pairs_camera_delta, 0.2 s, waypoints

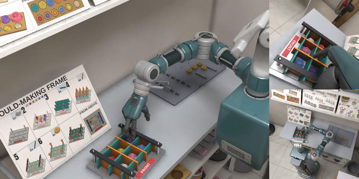R 19 144 1322, 13 75 65, -61 58 -54, 92, tips 16 -6 124, 23 100 126, 6 103 125, -10 40 66, -21 39 60. Base. Camera 1034, -1 -79 -61

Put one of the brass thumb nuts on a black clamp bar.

position x=+15 y=-34 z=+14 rotation rx=-0.5 ry=+0.4 rz=+0.3 grip=-22 thumb thumb_x=-1 thumb_y=+13 thumb_z=+0 index index_x=+0 index_y=-9 index_z=-1 middle middle_x=+0 middle_y=-13 middle_z=+0 ring ring_x=+0 ring_y=+0 ring_z=+0 little little_x=+0 little_y=+0 little_z=+0 | base forward=+0 left=+0 turn_left=+0.0
